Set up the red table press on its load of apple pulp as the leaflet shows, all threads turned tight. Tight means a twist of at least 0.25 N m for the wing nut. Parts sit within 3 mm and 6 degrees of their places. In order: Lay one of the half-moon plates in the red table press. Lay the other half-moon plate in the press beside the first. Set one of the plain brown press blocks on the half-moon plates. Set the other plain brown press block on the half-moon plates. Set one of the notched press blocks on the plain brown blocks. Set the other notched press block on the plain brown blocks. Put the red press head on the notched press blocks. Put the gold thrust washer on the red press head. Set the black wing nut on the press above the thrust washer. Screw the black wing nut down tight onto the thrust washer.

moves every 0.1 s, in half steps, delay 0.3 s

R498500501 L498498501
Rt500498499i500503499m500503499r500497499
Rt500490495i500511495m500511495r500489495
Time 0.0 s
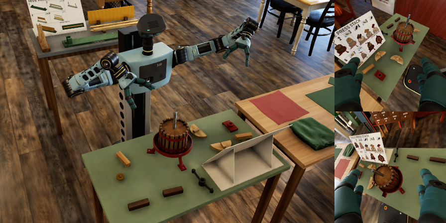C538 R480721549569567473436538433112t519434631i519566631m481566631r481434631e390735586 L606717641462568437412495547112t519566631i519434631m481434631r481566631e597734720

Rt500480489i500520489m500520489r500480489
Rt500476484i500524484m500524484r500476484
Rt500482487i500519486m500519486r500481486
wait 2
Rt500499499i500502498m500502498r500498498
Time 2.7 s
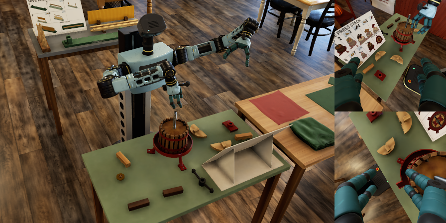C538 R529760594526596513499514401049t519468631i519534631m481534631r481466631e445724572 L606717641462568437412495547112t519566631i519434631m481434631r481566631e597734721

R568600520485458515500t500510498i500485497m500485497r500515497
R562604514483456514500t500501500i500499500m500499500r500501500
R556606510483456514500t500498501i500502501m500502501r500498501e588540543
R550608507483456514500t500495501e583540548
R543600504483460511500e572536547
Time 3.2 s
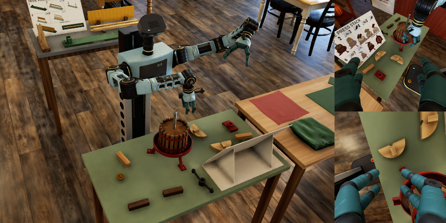C538 R545779601508599510528507404030t519476630i519523630m481523630r481477630e468730578 L606717641462568437412495547112t519566631i519434631m481434631r481566631e597734720

R533590502484464509500e560536542
R521566500487474505500e539530529
R511538499
hold
R499502498
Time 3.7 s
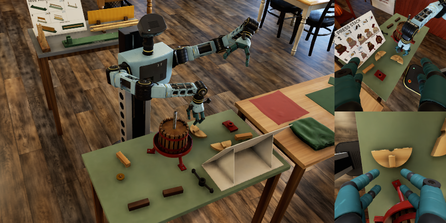C538 R555799602496600500554502416039t519472631i519528631m481528631r481472631e482737587 L607717641462568437412495547112t519566631i519434631m481434631r481566631e597734720

hold
R497498499500500500500
hold
hold
hold
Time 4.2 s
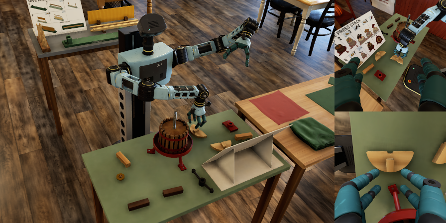C538 R556803602496600497557500418040t519472631i519528631m481528631r481472631e483738587 L606717641462568437412495547112t519566631i519434631m481434631r481566631e597734721

hold
hold
R496498500
R494498501
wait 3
R498526501
R501554502500502500500
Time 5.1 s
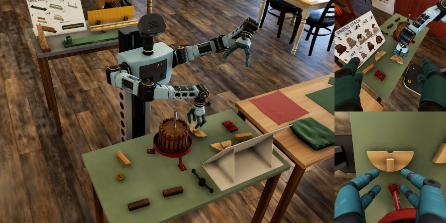C538 R555803602496600497557500418040t519472631i519528631m481528631r481472631e483738587 L606717641462568437412495547112t519566631i519434631m481434631r481566631e597734721

R501572502
R498570501t500505501i500494500m500494500r500506500
R498550501t500505501
R497530499t500505500i500494500m500494500r500506500
Rt500506500i500494500m500494500r500506500
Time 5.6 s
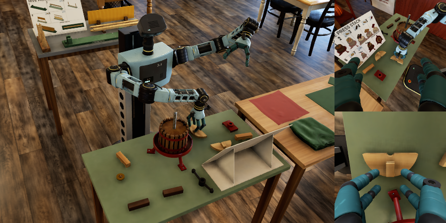C538 R556812602495600497557501418038t519473631i519527631m481527631r481473631e484744588 L607717641462568437412495547112t519566631i519434631m481434631r481566631e597734720

Rt500506500i500494500m500494500r500506500
Rt500506500i500494500m500494500r500506500
Rt500506500i500494500m500494500r500506500
Rt500506500i500494500m500494500r500506500
Rt500501500i500499500m500494500r500506500
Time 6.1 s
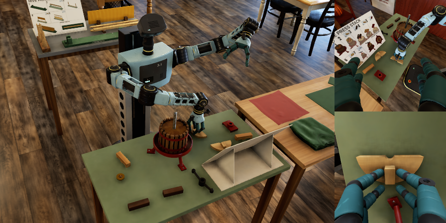C538 R556816602495600497557500418019t519482632i519517631m481517631r481483631e485746588 L606717641462568437412495547112t519566631i519434631m481434631r481566631e597734721

Rt500500499m500494500r500506500
Ri500499499m500494500r500506500
Rm500494500r500506500
Rt500504499i500494498m500497499r500503499
Rt500508497i500488496m500492496r500508496
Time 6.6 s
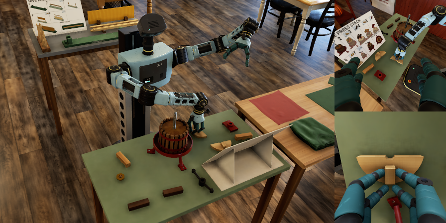C538 R556816602495600497557500418018t519483632i519517632m481509631r481491631e485746588 L606717641462568437412495547112t519566631i519434631m481434631r481566631e597734720

Rt500512495i500483493m500487492r500513492
Rt500512495i500481492m500486492r500514492
hold
hold
R496474500500502500500t500511496
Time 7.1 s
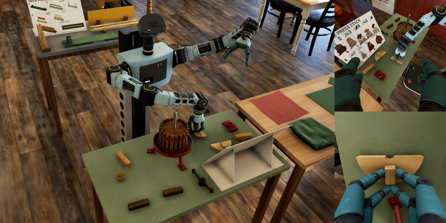C538 R556816602495600497557500418014t519485631i519516631m481506630r481494630e485746588 L606717641462568437412495547112t519566631i519434631m481434631r481566631e597734720

R493448499500508500500e491470496
R486424499500522500500e489458492
R478416498500534500500e483452489
R471414498500544500500
R468412495500548500500
R463412495500550500500
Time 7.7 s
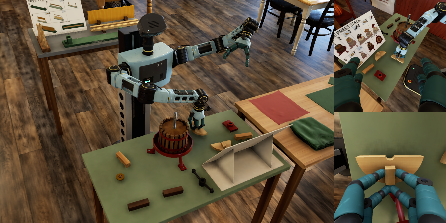C538 R554806602495600497549500413014t519485631i519515631m481506630r481494630e483740586 L606717641462568437412495547112t519566631i519434631m481434631r481566631e597734720

R462410493500552500500
R459410493501552502500
R457410492501552502500e465452490
R457412492501550502500e464452493
R456412490500550500500e462452493
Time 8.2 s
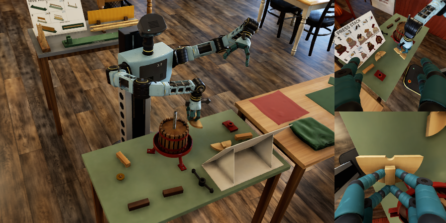C538 R548788600496600499516499401014t519485631i519515631m481506630r481494630e476731582 L606717641462568437412495547112t519566631i519434631m481434631r481566631e597734720

R455414488501550502500e462458493
R454416487501552502500e460460494
R450422484501552502500
R447428479500552500500
R441440471500550500500
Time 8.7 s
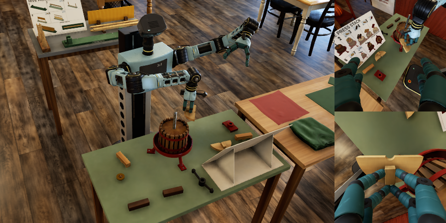C538 R539771598495600501480500402014t519485631i519515631m481506630r481494630e467721581 L606716641462568437412495547112t519566631i519434631m481434631r481566631e597734720

R439450463501550502500
R434462459501550502500
R435472456501552502500
R434480452501552502500
R436486451501552502500e437494489
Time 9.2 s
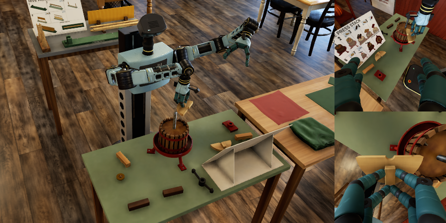C538 R528759593496600503447500415014t519485631i519515631m481506630r481494630e455716578 L606717641462568437412495547112t519566631i519434631m481434631r481566631e597734720

R441492451500550500500
R448500451500550500500
R461512451500544500500
R476524452501538502500
R493534454498524501500
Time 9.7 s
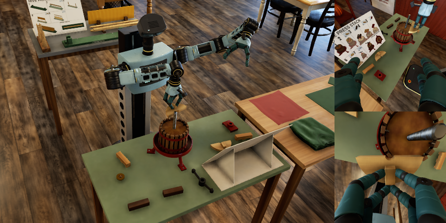C538 R516756583498600504420501440014t519485631i519515631m481506630r481494630e442715575 L606717641462568437412495547112t519566631i519434631m481434631r481566631e597734720

R505540459
R508530473498504501500
hold
hold
hold
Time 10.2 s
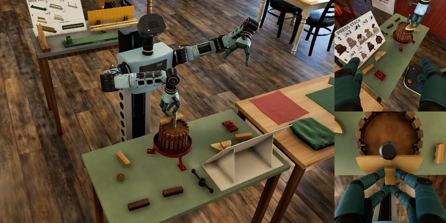C538 R514763574497600505411500455014t519485631i519515631m481506630r481494630e439718573 L606717641462568437412495547112t519566631i519434631m481434631r481566631e597734720

hold
hold
R499500498503500501500
R501500493509500504500
R503500489515500506500
R504500486518500508500
